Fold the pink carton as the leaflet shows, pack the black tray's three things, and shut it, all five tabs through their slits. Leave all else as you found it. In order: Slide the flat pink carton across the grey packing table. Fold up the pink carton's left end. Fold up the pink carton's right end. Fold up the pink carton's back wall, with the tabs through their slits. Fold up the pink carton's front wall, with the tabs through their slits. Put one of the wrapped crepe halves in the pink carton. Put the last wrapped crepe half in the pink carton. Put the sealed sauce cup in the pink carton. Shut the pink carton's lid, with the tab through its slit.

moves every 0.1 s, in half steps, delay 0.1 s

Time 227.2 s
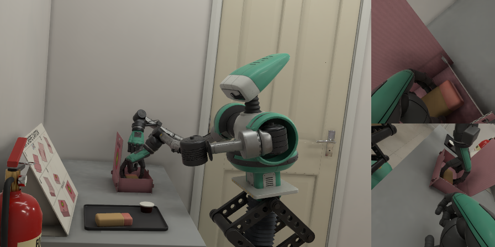C507 R454611764500600505509505401027t516517606i516576608m506543575r490540566l478539560e524593795 L456619707500600500596500526053t515487624i523419626m507419625r490458558l478459552e517571636

hold
hold
hold
L500496500
hold
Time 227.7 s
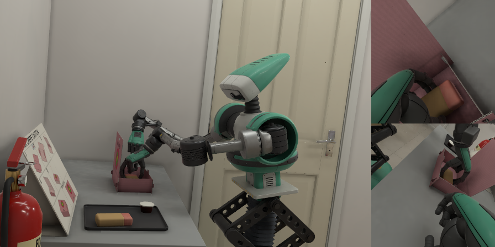C507 R454611764500600504509505401027t516517606i516576608m506543575r490540566l478539560e524593795 L456619707500600500596500526052t515486624i523419626m507419625r490458558l478459552e517570636

hold
hold
Lt500496500i500502500m500502500
Lt500499500i500501500m500501500
L502494499t500501500i500499500m500499500
L502486499t500502500i500498500m500498500
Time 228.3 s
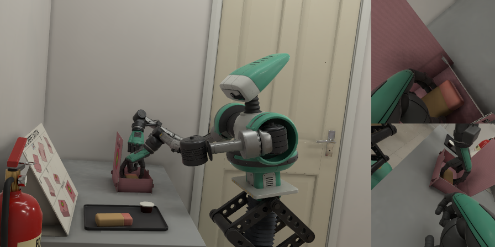C507 R454611764500600504509505401027t516517606i516576608m506543575r490540566l478539560e524593795 L456619707500600500596500526054t515488624i524418626m507419626r490458558l478459552e517570636

L500462500t500502500i500497500m500497500e495476497
L503436500500500503500t500503500i500497500m500497500e491450495
L507416499497500512500t500508500i500492500m500492500r500500502l500501502e491442489
L514412492495502522500t500509500i500492500m500492500l501502503e495450478
L523438459495516519500t500507500r500501506l501502503e506472434
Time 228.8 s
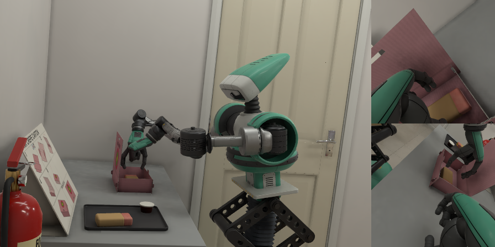C507 R454611764500600504509504401027t516517606i516576608m506543575r490540566l478539560e524593795 L457602706491600498596509526070t515495624i524410626m507410626r490458559l478460554e515560633

L526466421497530510500l501502503e522488386
L529488398500536503500r500501505l500500502e539510365
L530498392500538500500r500500502l500500502
L531500394500538500500r500500502
L531500397500538500500l501500502
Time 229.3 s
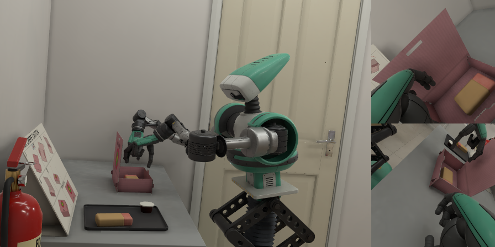C507 R454611764500600504509504400027t516517606i516576608m506543575r490540566l478539560e524593795 L464598682486599501599514495076t515499624i524408626m507408626r490459565l478461558e526561600

L531500397500538500500
L529500395499538498500e600492401
L525500393499538498500e604486415
L518500391500538500500e604486431
L508502391500538500500
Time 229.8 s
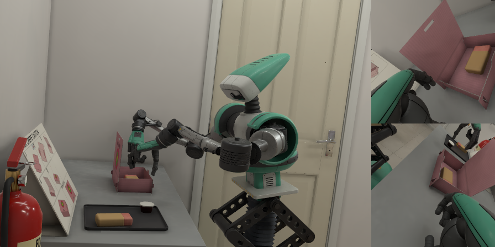C507 R455611764500600504509504400027t516517606i516576608m506543575r490540566l478539560e524593795 L471598655487599506591514461076t515499624i524408626m507408626r490459566l479461559e553559575

L497500390498536501500
L488500392498536501500
L484500393500538500500
L483502391499538498500
L481502392499538498500
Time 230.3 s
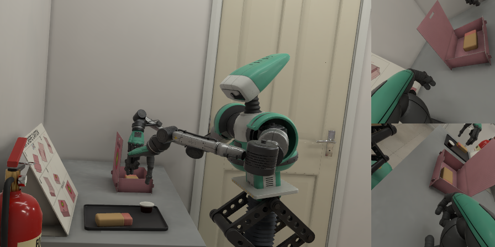C507 R455611764500600504509504400027t516517606i516576608m506543575r490540566l478539560e524593795 L469598626490599510573514433076t515499624i524408626m507408626r490459566l479461559e566559570

L483504394500540500500
L484504396498540501500
L483504394498538501500e457502516
L482506397497536500500e442498523
L483512404493528498500e440496527
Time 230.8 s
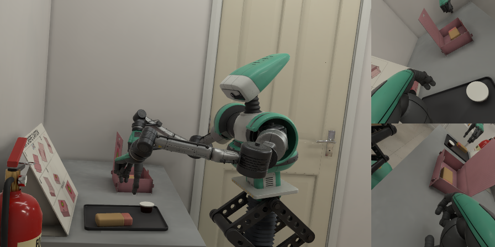C507 R455611764499600505509505401027t516517606i516576608m506543575r490540566l478539560e524593795 L464600595494599513543514411076t515499624i524408626m507408626r490459566l479461559e557561573

L483522411488520494500e436494532
L485526420481510492500
L488530433478504492500
L493520459485500494500
hold
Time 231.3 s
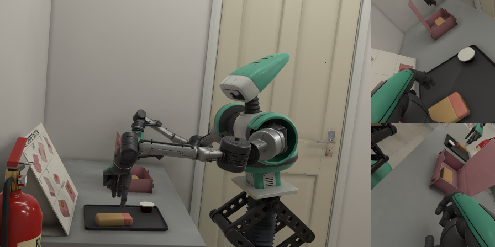C507 R454611764500600505509505401027t516517606i516576608m506543575r490540566l478539560e524593795 L461605579500600502537502407076t515499624i524408626m507408626r490459566l479461559e544559581

L500500497
L502500499497500500500
L500502500t500497500i500501500m500503500
L494518499497504500500t500496500i500504500
L490534500497506500500
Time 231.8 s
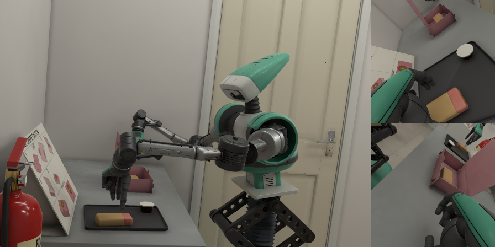C507 R455611764500600505509505401027t516517606i516576608m506543575r490540566l478539560e524593795 L460607578500600500536500407072t515496624i524409626m507410626r490459566l479461559e543560581

L491542502t500496500i500501500m500502499
L496540501t500499500i500501500m500501500
L500540500498500501500
L502536499
L502522499
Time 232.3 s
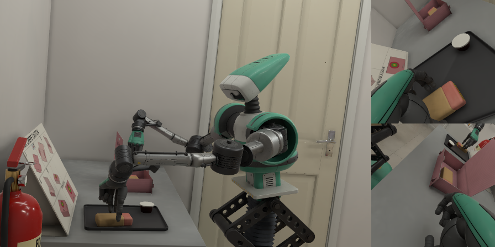C507 R455611764500600505509505401027t516517606i516576608m506543575r490540566l478539560e524593795 L459618578500600499534499406068t515494624i524412626m507412626r490459566l479461559e541564584

L500506500
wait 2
Lt500494500i500504500m500506500
Lt500489500i500510500m500511500
Lt500488500i500511500m500512500
Lt500489500i500511500m500500499
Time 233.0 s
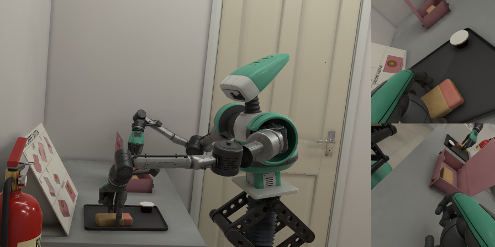C507 R454611764500600505509505401027t516517606i516576608m506543575r490540566l478539560e524593795 L459619578500600498534499406054t515487624i524418626m507419626r490459566l479461559e541564584

Lt500499500i500500499m500501499
Lt500494499i500501499m499503498r500500498l500499498
Lm499505499r500500497l500500497
Lt501493499i499504500r500500497l501500497
Lm500505500r500500497l501499497
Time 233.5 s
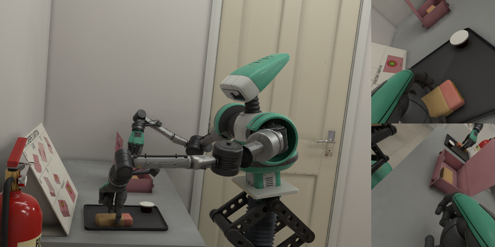C507 R454611764500600505509505401027t516517606i516576608m506543575r490540566l478539560e524593795 L459619578500600498535499406053t515487624i524419625m506420625r490460563l479461557e541564584

Lr500500497l501499498
Lt500493500r500500497l500500498
L500486500r500500497l500499498
L500466500
L501438502507500502500
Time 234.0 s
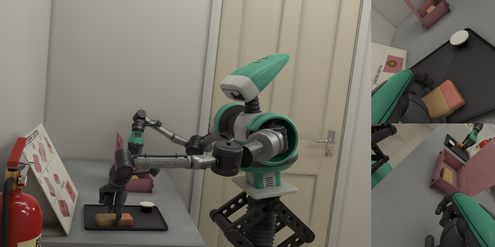C507 R454611764500600505509505401027t516517606i516576608m506543575r490540566l478539560e524593795 L459617578500600498535499406053t515487625i523420625m506420625r490460559l479460553e541563584

L503416500518500506500t500492499i500503500r500499498l500499499
L506420513519494508500e524478479
L509442541513484507500
L514464563509476505500
L517478583505470503500
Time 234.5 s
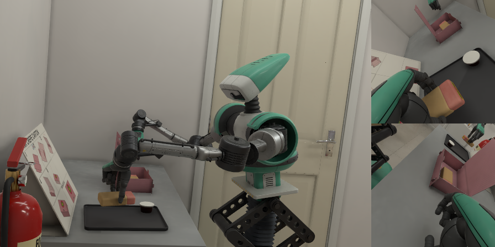C507 R454611764500600505509505401027t516517606i516576608m506543575r490540566l478539560e524593795 L461599586494599510544512411052t515487624i523420626m506420625r490459558l478459552e551560576

L520490599504464502500
L522498608504462502500
L523498609502462503500e552486479
L521498611502462503500
L520498609502460503500
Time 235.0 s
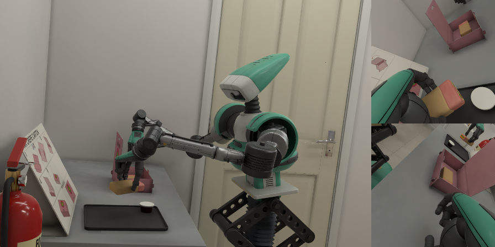C507 R455611764500600505509505401027t516517606i516576608m506543575r490540566l478539560e524593795 L465598611489599508568514428052t515487624i523420626m506420625r490459557l478459552e567559569

L521500611504462502500
L521498611504462502500
L521498611503462500500
L517498609503460500500
L510498609501460502500
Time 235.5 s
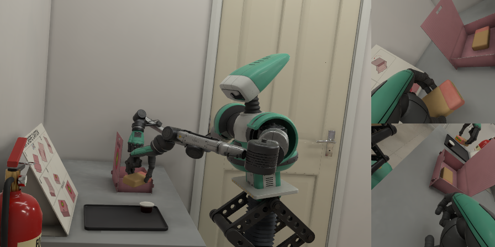C507 R455611764500600505509505401027t516517606i516576608m506543575r490540566l478539560e524593795 L471599639485599505589516456052t515487624i523420626m506420626r490459557l478459552e561558571

L503498610502460503500
L493498607502460503500e396510565
L486498608502460503500e388506584
L480496607501460502500e388504601
L479500609503460500500e398506616
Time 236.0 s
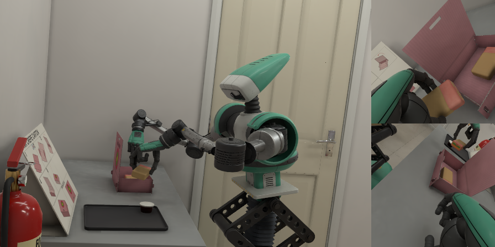C507 R454611764500600505509505401027t516517606i516576608m506543575r490540566l478539560e524593795 L469598668482598500598518491052t515487624i523420626m506420626r490459557l478459552e534561590

L476498608501460502500e410504628
L477500607501462502500e426502635
L474504602502470499500e446502629
L468504594502478496500e463500618
L462510581502488493500e477500600
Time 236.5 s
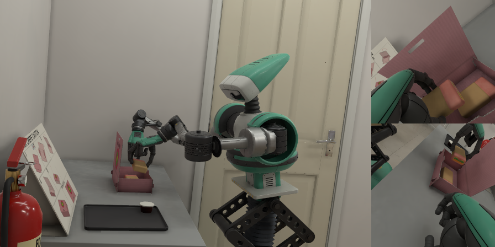C507 R454611764500600505509505401027t516517606i516576608m506543575r490540566l478539560e524593795 L462599695483598495596518523052t515487624i523420626m506420626r490459557l478459552e517562624

L460512565503498490500t499492499r500499500e486492580
L473506539e495486545
L488500514502502499500
hold
hold
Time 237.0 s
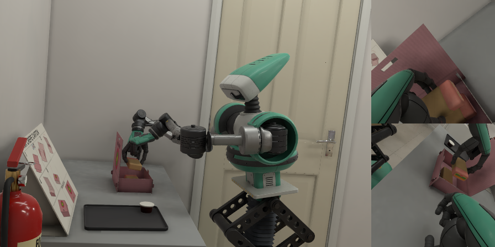C507 R454611764500600505509505401027t516517606i516576608m506543575r490540566l478539560e524593795 L456601707488599496596513527052t515487624i523420626m506420626r490458558l478459552e515560635

hold
hold
L500520500504500489500
L499540498505500481500e500508500
L498544497505500481500e498498501
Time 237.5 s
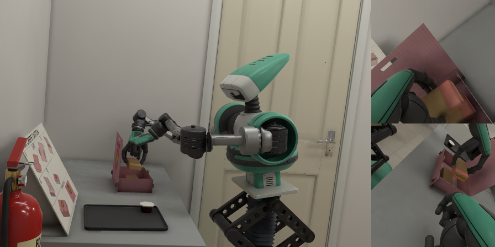C507 R455611764500600504509504401027t516517606i516576608m506543575r490540566l478539560e524593795 L456604707493600498596508527052t515487624i523420626m506420626r490458558l478459552e515561635

L496534498504500486500e498498501
L497528500e501506502
L502524499
L503512500
hold
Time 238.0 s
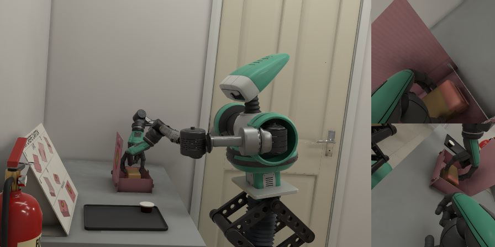C507 R455611764500600505509505401027t516517606i516576608m506543575r490540566l478539560e524593795 L455612707501600500596499527052t514487624i523420626m506420626r490458558l478459552e515563635

hold
L500498500t500496500i500502500m500502500
Lt501500500i500500501m500501500
L500494500t500501500i500499500m500499500
L502488499t500501500i500498500m500498500
L504462499498500507500t500502500i500497500m500497500
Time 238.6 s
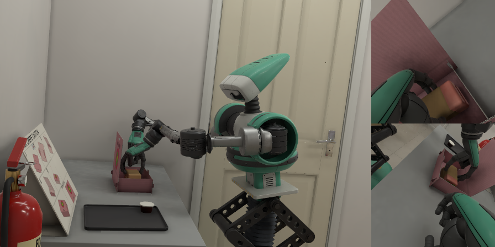C507 R454611764500600504509505401027t516517606i516576608m506543575r490540566l478539560e524593795 L456611707501600500596499527056t515489624i524418626m506419626r490458558l478459552e515562635

L508436497495500517500t500503500i500497500m500497500
L516434472495500519500t500508500i500492500m500492500r500501502l500501502
L525452442495500517500t500509500i500492499m500491499r500503504l500500503e506474434
L527476415r500502506l500502505e516484411
L527492399m500497500l500500503e526496403
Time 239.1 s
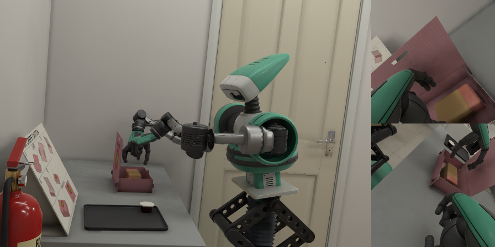C507 R455611764500600504509504400027t516517606i516576608m506543575r490540566l478539560e524593795 L460599696487599496596513526074t515498624i524409625m506409625r490460562l478459555e516556623

L529500395i500499500r500499503l500500502e535502399
L529504395r500500502l500500502e542502401
L528504396r500500502e550502405
L528502396e558500409
L529502395500500500500l501501501e566500412
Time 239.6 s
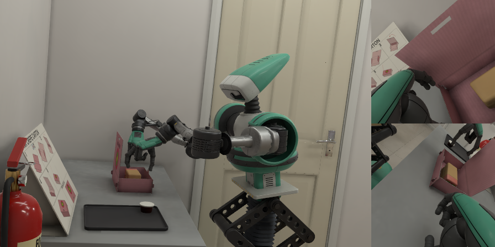C507 R454611764500600504509504400027t516517606i516576608m506543575r490540566l478539560e524593795 L468599666488599497596513526077t515499624i524408625m506408625r490460566l478460559e528556597

L529502395e572500417
L529502398e579498425
L529500398
L528502396
L528506396499500498500
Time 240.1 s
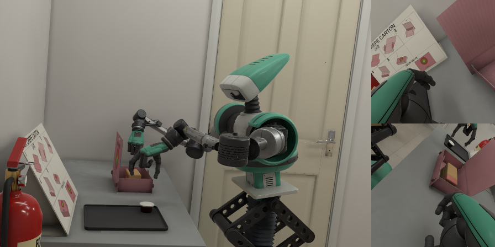C507 R454611764500600504509504400027t516517606i516576608m506543575r490540566l478539560e524593795 L475599641488599497596513526077t515499624i524408625m506408625r490460566l479461559e551557576

L526512403499500493500
L522518409501500489500
L518526420505500483500e562492479
L515528432505500481500
L509518460503500488500
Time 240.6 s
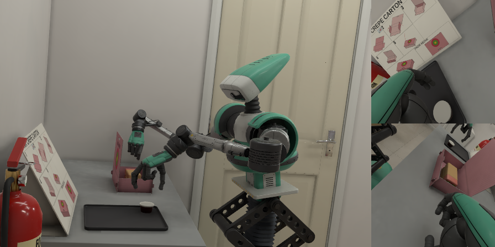C507 R455611764500600504509504401027t516517606i516576608m506543575r490540566l478539560e524593795 L481605619499600500597501526077t515499624i524408625m506408625r490460566l479461559e570556568

L503506485
hold
hold
L501516507500498500500t500496500i500503500m500503500
L501534512i500502501m500501500
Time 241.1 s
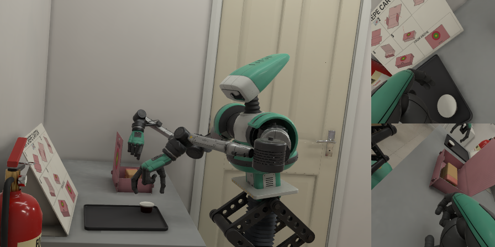C507 R455611764500600504509505401027t516517606i516576608m506543575r490540566l478539560e524593795 L481607617501600500596499527075t515498624i524409625m506408625r490460566l479461559e570556568

L502542509t501491501i500504501m500504500r500500498l500500498
L501540504t500498500i500501500m500501500r499500500l500500501
L500538500t500496500i500502499m500502499r500500499l500500499
L500534500t500502500i500499500m500501500r500500501l500500501
L500522500t500502500i500500499
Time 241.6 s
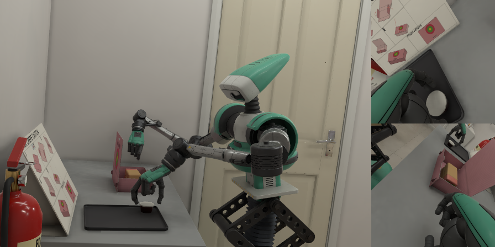C507 R455611764500600505509505401027t516517606i516576608m506543575r490540566l478539560e524593795 L481617618501600500596499527066t515492625i524412625m506412625r490460565l479461559e569560569

Li501500500
Li500501500
hold
Lt500498500i500503500m500503500
Lt500492500i500509500m500508500
Lt500489500i500512500m500512500
